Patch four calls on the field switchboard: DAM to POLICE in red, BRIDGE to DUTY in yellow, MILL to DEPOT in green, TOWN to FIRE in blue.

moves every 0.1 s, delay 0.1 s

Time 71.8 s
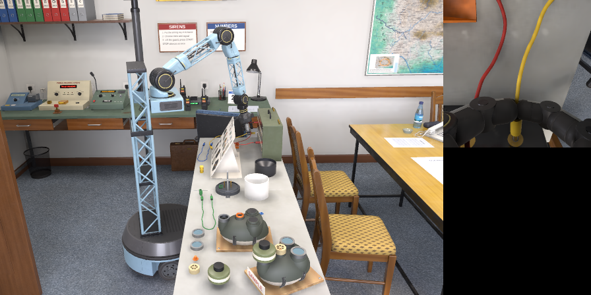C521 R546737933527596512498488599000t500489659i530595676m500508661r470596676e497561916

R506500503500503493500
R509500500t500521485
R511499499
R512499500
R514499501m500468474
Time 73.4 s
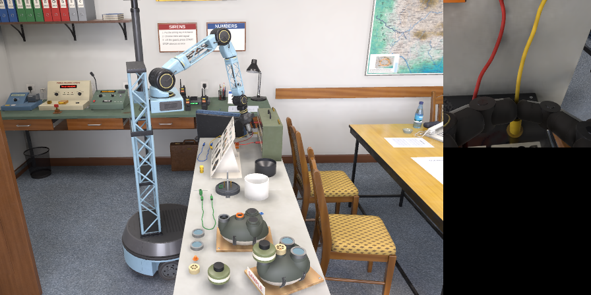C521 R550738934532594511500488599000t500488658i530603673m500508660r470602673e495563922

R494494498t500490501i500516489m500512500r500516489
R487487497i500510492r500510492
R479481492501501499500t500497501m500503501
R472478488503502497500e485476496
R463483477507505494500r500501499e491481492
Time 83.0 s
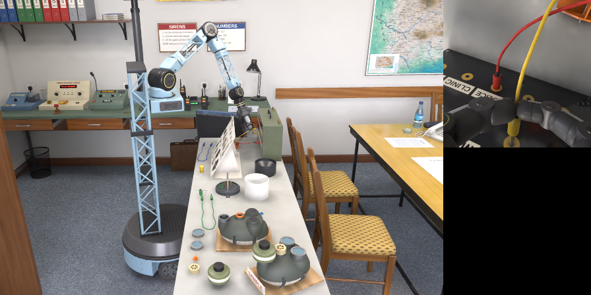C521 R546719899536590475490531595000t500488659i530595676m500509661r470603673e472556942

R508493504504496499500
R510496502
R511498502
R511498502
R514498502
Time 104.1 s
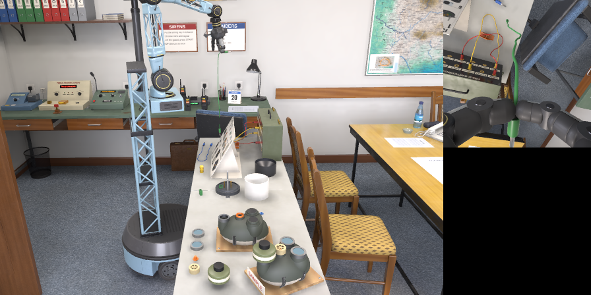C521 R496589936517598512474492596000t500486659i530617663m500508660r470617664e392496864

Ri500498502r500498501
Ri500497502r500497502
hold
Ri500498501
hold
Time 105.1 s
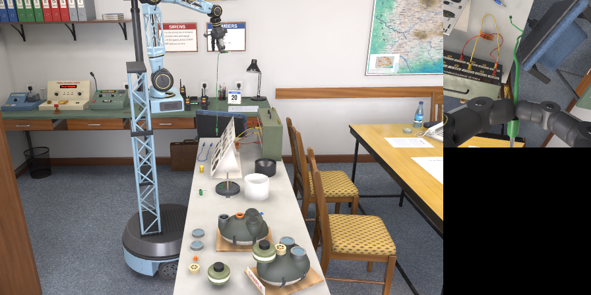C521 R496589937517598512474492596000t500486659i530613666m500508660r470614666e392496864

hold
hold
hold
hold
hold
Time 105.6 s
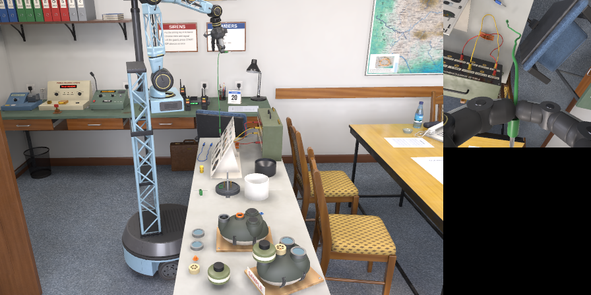C521 R496589937517598512474492596000t500486659i530613666m500508660r470614666e392496864

hold
hold
hold
hold
hold
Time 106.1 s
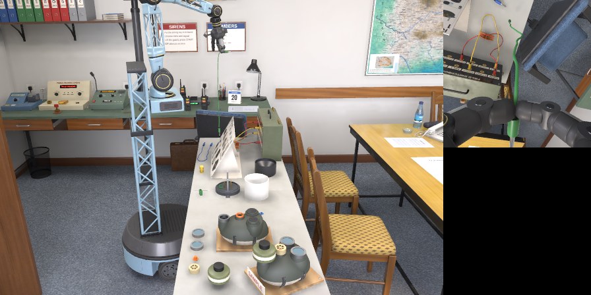C521 R496589937517598512474492596000t500486659i530613666m500508660r470614666e392496864

hold
hold
R501507509499489499500
R501516517498477498500
R500528521496466497500
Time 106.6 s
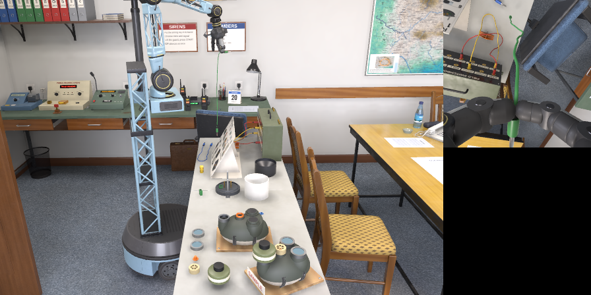C521 R496590938517598513469493595000t500486659i530613666m500508660r470614666e393496864

R496537519495461497500i500501500
R489548509495463497500r500501500
R484555498495469498500i500501499r500501499
R481557484496482500500i500501499r500501499
R480556476497493502500i500502499r500502498
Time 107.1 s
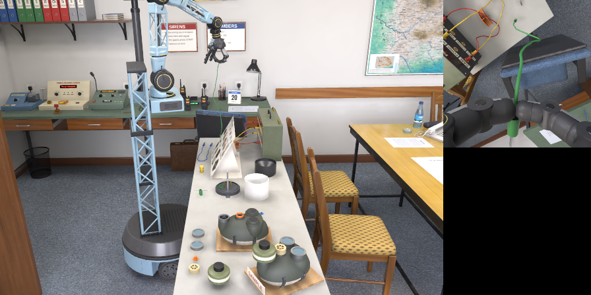C521 R492614944513598513418503557000t500486659i530614665m500508660r470614665e404496868

R484556471498500502500i500502499m500494497
R489557471498502502500
R498558472t500504497m500493496
R507558474499500500500t500505497i500499500r500499501
R519556475i500499501m500492496r500498501
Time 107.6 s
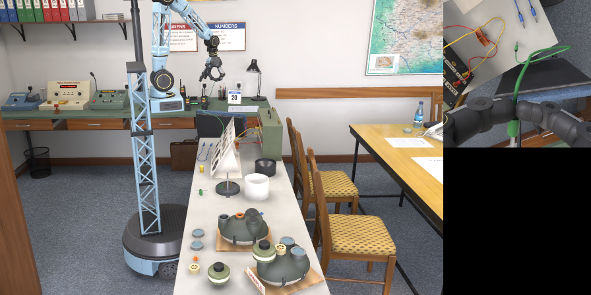C521 R487644929509599509417503556000t500486659i530616664m500508660r470616664e417497871

R528553476500501499500i500498501m500491495r500497502
R537549478500503500500t500506496m500490494
R542545479500504500500t500507496i500497502r500498501
R546543481501504500500m500489494r500498502
R547542482501504499500i500498502m500488493r500498502
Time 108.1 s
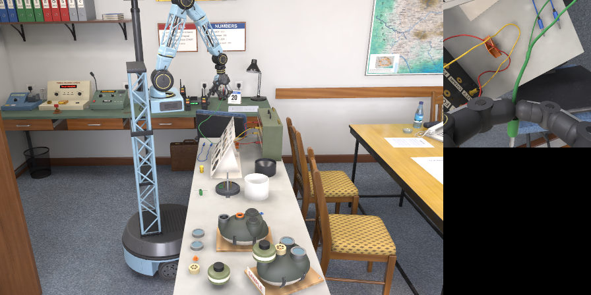C521 R502668919509599509419502558000t500486658i530613666m500508660r470613665e442504876

R549541481500504499500t500508495m500487492r500498502
R548541479500504499500i500498501r500497502
R546540475500505499500t500509494m500486491
R543539469499505500500i500498501m500485491r500498501
R538539464499504501500t500510494i500498501m500485490r500498501
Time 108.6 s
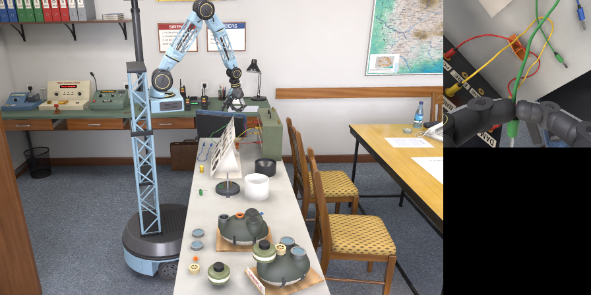C521 R528692907509599509424502565000t500487658i530610668m500507660r470610668e477522875

R532539461499502501500i500497502m500484490r500498501
R522537461501500502500t500511493m500483489r500498501
R513534465502498503500i500497502r500498501
R506531468502498503500t500512493m500482488r500498501
R502529470503499503500i500497502m500481488r500497502
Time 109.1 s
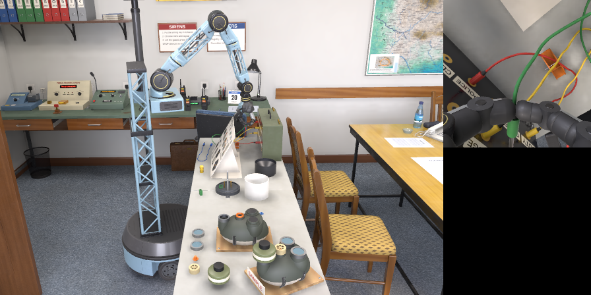C521 R539709890505600509424498565000t500487658i530607670m500507660r470607670e493536863

R501527469503502502500t500513492i500496502m500480487r500496502
R499526467503505502500t500512492i500494503m500481487r500493504
R498525465503510501500t500509494i500493504m500485491r500492504
R498524464503515500500i500493504m500486492r500493504
R498524461505519499500i500494503r500495502
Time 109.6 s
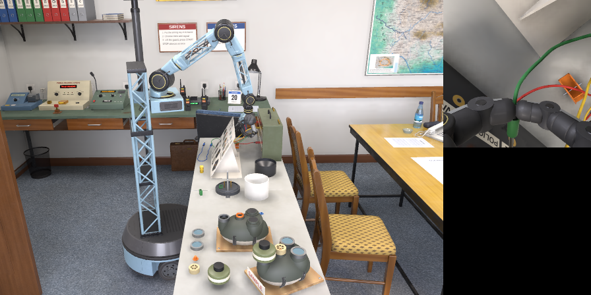C521 R540725872501599514431491572000t500487659i530600674m500507661r470599674e502550841

R499523461506523499500t500511493m500483489
R499523462508526500500t500512492m500481487e496525442
R500521466510526501500t500514491m500478485e492527439
R501518473510523501500t500516490m500476483
R501512480508517500500t500517489m500475482
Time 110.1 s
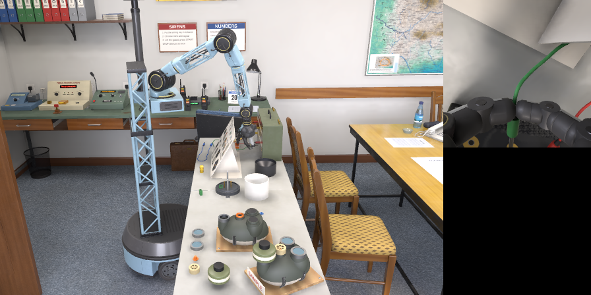C521 R540737853509597525466480592000t500487659i530595676m500507661r470595676e500563813

R500506490504509500500m500474481
Rt500517488i500501500m500473480
Rt500518487m500472479
Rt500515490i500498500m500476483r500499501
Rt500512493i500496501m500481488r500495503
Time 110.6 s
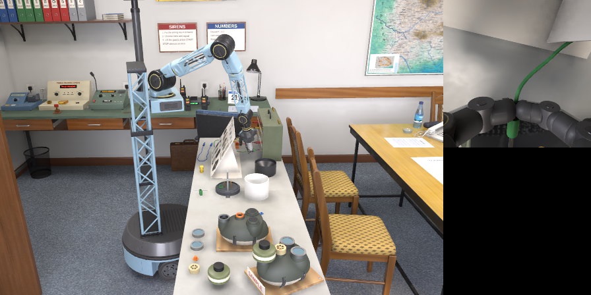C521 R540739849511595528477475594000t500487659i530596676m500507661r470595676e499566806

R502499498t500508495i500496502m500486492
R504497496t500506496i500499500m500490494r500499500
R505495494t500504497i500506497m500493496r500507496
R505495494t500505497i500511495r500512494
R506498497i500512495r500512494
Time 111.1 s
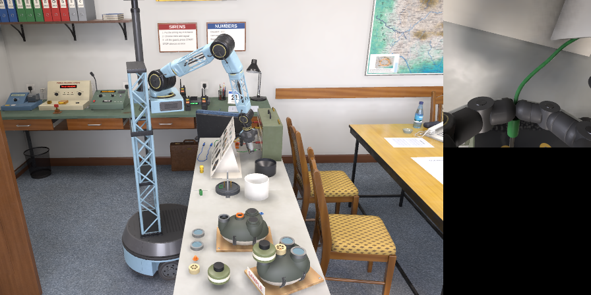C521 R541738848511595528477475594000t500487659i530593677m500507661r470593677e498565806

R507502501t500505497i500510495r500510495
R507504503i500507496r500507496
R506504503i500505497r500505497
R505502501i500503498r500504498
R503500500i500502498
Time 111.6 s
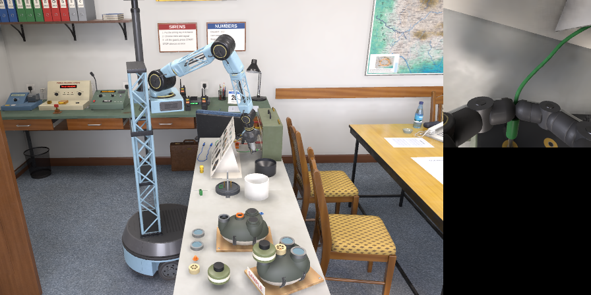C521 R545739848511595528477475594000t500486659i530608669m500507661r470608669e499567807

Ri500502498r500502499
Ri500503498r500501499
Ri500503498r500502498
Ri500503498r500503498
Ri500503498r500504498
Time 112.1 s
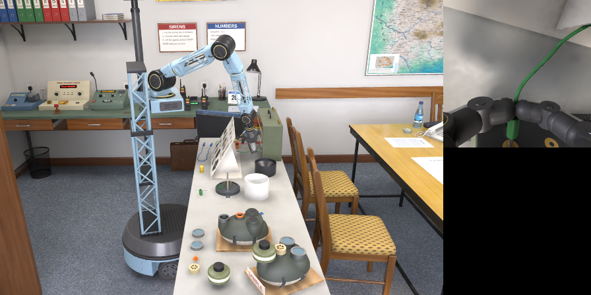C521 R545739848511595528477475594000t500486659i530612667m500507661r470611667e499567807

R503499502499501498500i500503498r500504498
R503498503496501495500i500503498r500502498
R503497504495502493500i500503498r500505496
R504497505494502493500
R503498504495502494500
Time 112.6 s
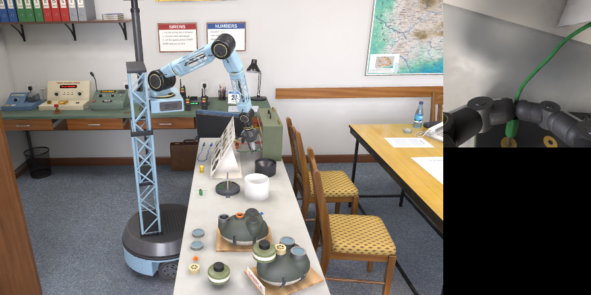C521 R545738849517595525477480595000t500486659i530616664m500508661r470614666e500565809

R503498504495501494500m500492495
R505498503496501495500i500499501m500492496
R509498501i500499500m500493496
R512499500
R511500499i500501499
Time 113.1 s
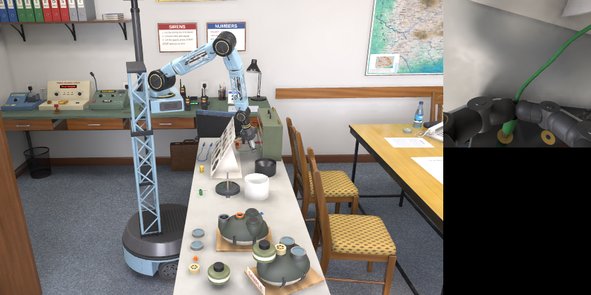C521 R547738850525595518478488597000t500486659i530616664m500508661r470620661e502563816

R512499499
R515499500
R517499499
R515499499
hold
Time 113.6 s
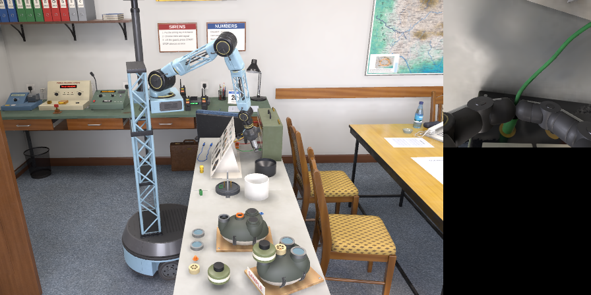C521 R551738850525595518478488597000t500487659i530617663m500508660r470620661e503563818

R511498499
R511499499
hold
hold
hold
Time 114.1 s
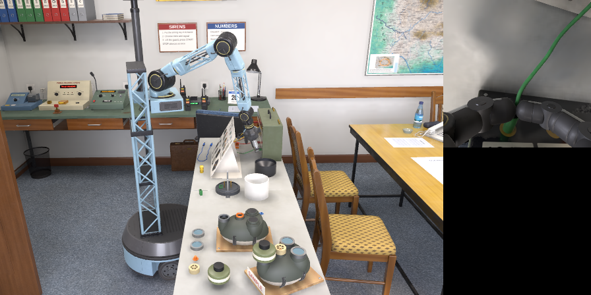C521 R551738850525595518478488597000t500486659i530617663m500509660r470620661e503563818

R506499499t500504497m500493497
R503499499500500500500t500500498i500503498m500498499r500502498
R501500499t500495499i500506495m500506500r500504497
R499499499t500493499i500506495m500510500r500505496
R493494499499497501500m500510500r500504496
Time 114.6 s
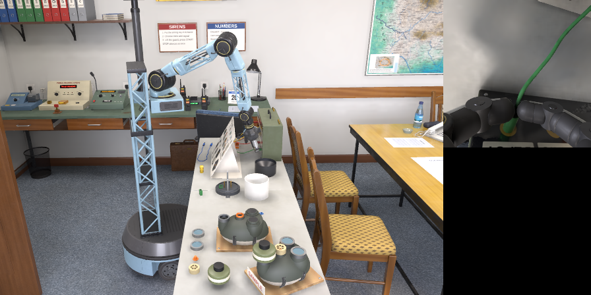C521 R552738850525595518479488597004t500484658i530621660m500511660r470622660e503563817

R487487500497492503500m500506500
R483480506493482505500i500501499m500502500r500502498
R482476515491473506500i500501499r500504496
R484474525490468507500
R487475532491467507500
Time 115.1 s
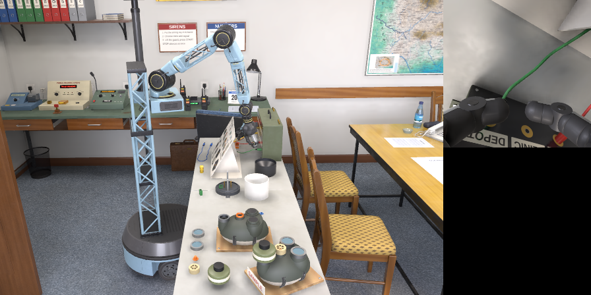C521 R543728855512598513447495585017t500479658i530624657m500519660r470622659e501551834

R492478538494474505500r500503498
R496480540496483503500e495483546
R498480539498492501500e493483541
R499479539499497500500
R499477538500500498500
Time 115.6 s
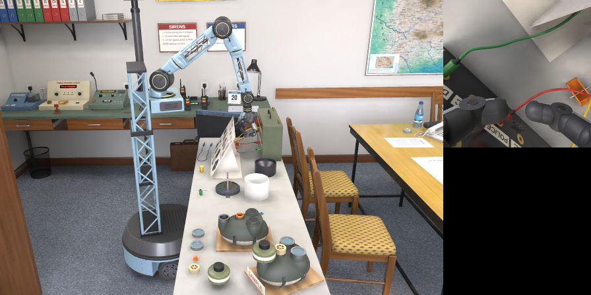C521 R541718873505599509426498567017t500479658i530625657m500519660r470624657e498543853

R498475537500501496500
R494471539501502495500
R489469542502504493500
R477469545504507492500
R465471547506510490500
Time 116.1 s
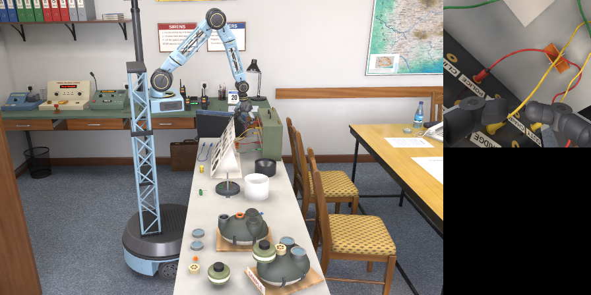C521 R537704893515598510429503571017t500479658i530625657m500519660r470624657e488531868

R454478545507512491500
R447486541507513494500
R443495536505512500500
R442502532503511505500e482493527
R448507526500508509500e487498529
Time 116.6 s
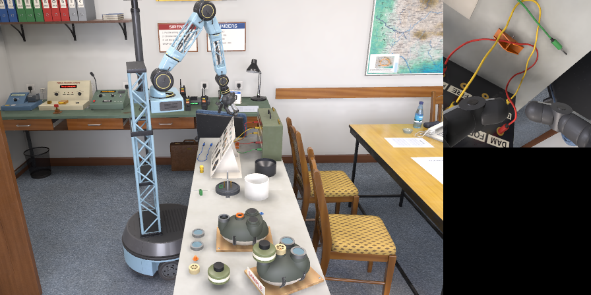C521 R512696915526595516447501585017t500479658i530625657m500519660r470625657e471519884

R457509520497506511500e488501532
R463510516496505512500e488503536
R465510515496505512500
R468510513495504511500
R480507508496502507500
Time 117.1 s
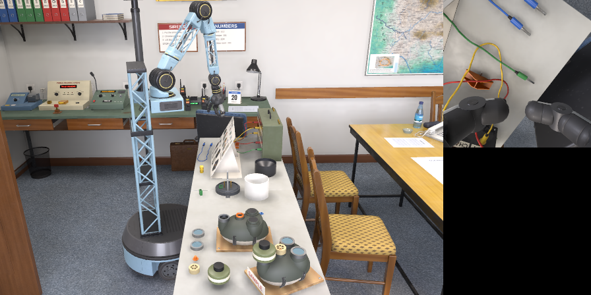C521 R490701924510599509457496590017t500479658i530625657m500519660r470625657e464520900

R492503503498501503500
hold
hold
R509513503499487501500
R518527506497473501500
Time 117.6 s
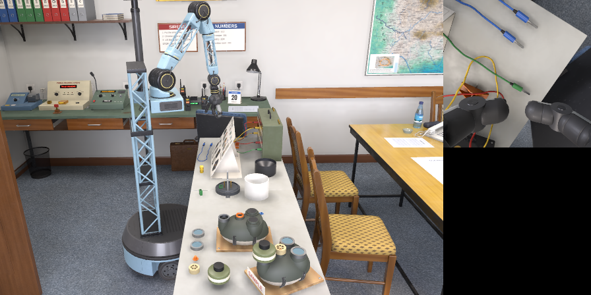C521 R486702926506600506457497590017t500479658i530625657m500519660r470625657e461521907

R526539508496462501500
R529542509495457502500
R529544509495456503500e533544527
R529543509495457504500e529544524
R524536509496464505500e525538517
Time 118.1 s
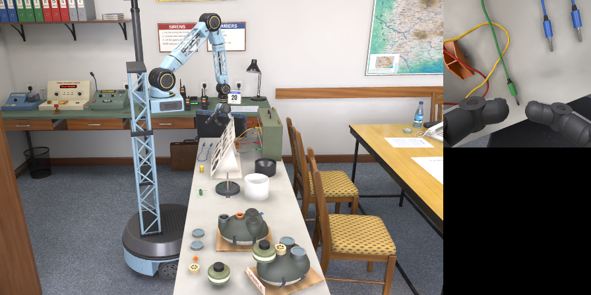C521 R500723930499600499409500541017t500479658i530625657m500519660r470625657e478539918

R518526506497473504500e519529510
R509513503498486502500
R503505501
R500500500500500500500
hold
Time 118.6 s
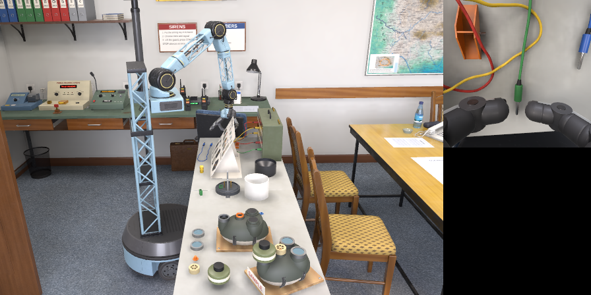C521 R506732932495600493400496509017t500479658i530625657m500519660r470625657e486552923

hold
R497513498505494499500
R495527495510489499500
R496540493511488500500
R497543496509490499500
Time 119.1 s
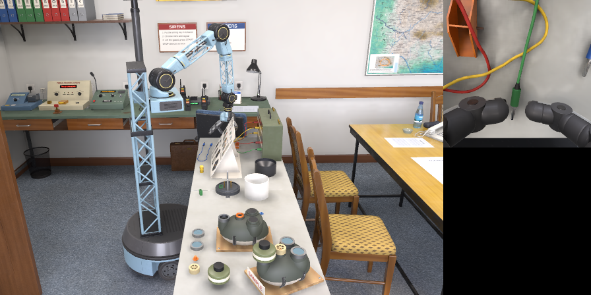C521 R505740931496600501400496499017t500479658i530625657m500519660r470625657e492555918

R496539500506494499500
R497531501
R500517500
R500506499500500500500
Ri500498502
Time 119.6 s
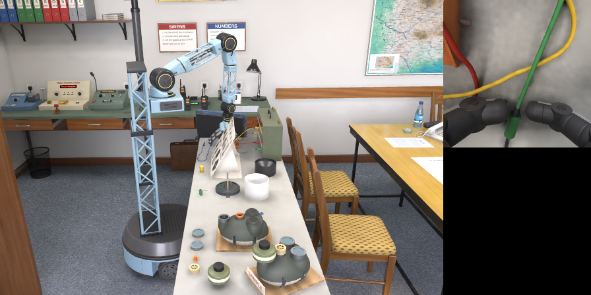C521 R504754931496600507400497491016t500480657i530626655m500519660r470625657e504571914

hold
Rt500500501m500498500
R499501500t500504501m500495500
R498500501
Rm500495500
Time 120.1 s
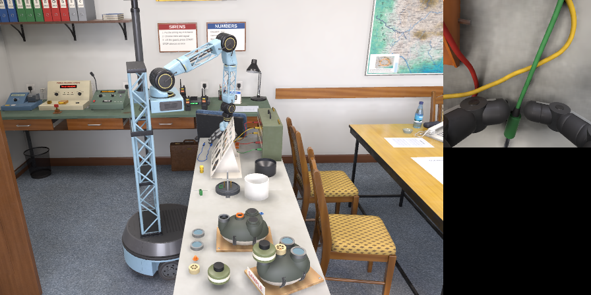C521 R504754931496600507400497491012t500481657i530626655m500516660r470625657e504571914

Rt500503500m500495500
Rt500503500i500499501m500495500
Rt500503500m500495500
Rt500499501m500499500
Rt500505497i500496504m500490494r500497503
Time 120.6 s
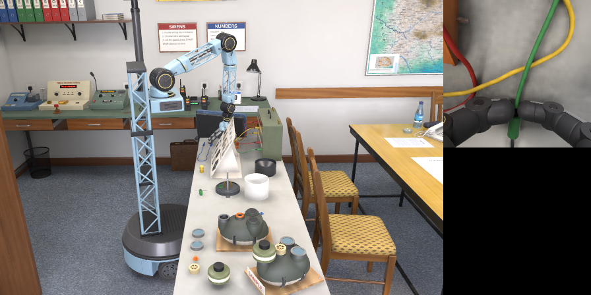C521 R504754931496600507400497491002t500485658i530626656m500510660r470625657e503571915

Rt500512493i500493506m500480487r500493506
R500500500t500517490i500493506m500474481r500493506
R501498500501500499500i500492507r500492506
R501494499t500514492m500478485r500492506
R501485498t500514492i500492506m500477485r500492506
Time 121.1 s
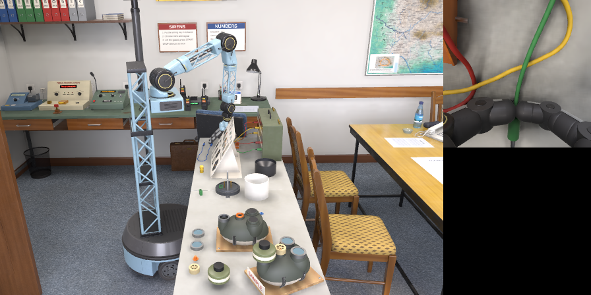C521 R504753931496600507400497491000t500487657i530622660m500508659r470615665e503570914

R502474497501501497500t500515491i500491507m500476484r500492505
R503460493503506491500t500513493i500492506m500479487r500492505
R506450489506511485500t500510494i500492505m500484490r500492505e472452495
R508453485510516481500t500509495i500492505m500485491r500492505e476459491
R512462482512519479500t500511493i500492505m500483489r500492504e485474490
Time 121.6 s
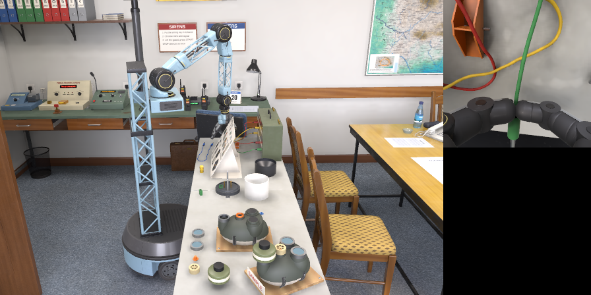C521 R506734927516598515401515506000t500487658i530608670m500508660r470603673e493551910

R515466480513523480500t500513492i500492505m500480486r500495502e493483486
R520459475514530484500t500514491m500478485
R524454468515536490500i500497501r500498501
R527454464513538499500t500515491i500500499m500477484r500499500
R526459464510537508500t500515490i500501499r500500499
